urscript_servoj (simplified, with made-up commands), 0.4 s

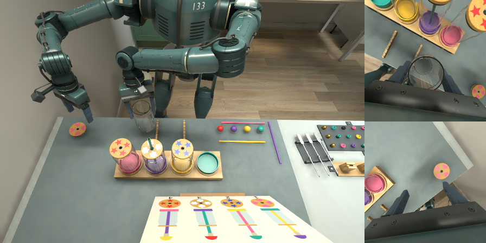R joints 71 57 -66 105 74 -95 59, 483 -291 164, 17 -4 -98, -26 -97 0, 86. L joints 99 -4 -102 92 -98 88 -55, 414 -74 152, 30 16 -94, 48 -88 0, 74. Torso joints 415. Base. Camera 770 156 726, -52 -11 -84, -24 97 2
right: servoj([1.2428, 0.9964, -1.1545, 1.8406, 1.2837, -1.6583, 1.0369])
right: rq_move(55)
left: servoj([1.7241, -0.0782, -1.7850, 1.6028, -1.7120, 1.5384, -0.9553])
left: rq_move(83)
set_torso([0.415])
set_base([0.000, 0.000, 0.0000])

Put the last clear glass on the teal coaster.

left: servoj([1.8794, 0.0125, -1.6383, 1.6170, -1.5607, 1.6775, -1.0232])
left: rq_move(109)
set_base([0.000, 0.000, -0.0003])
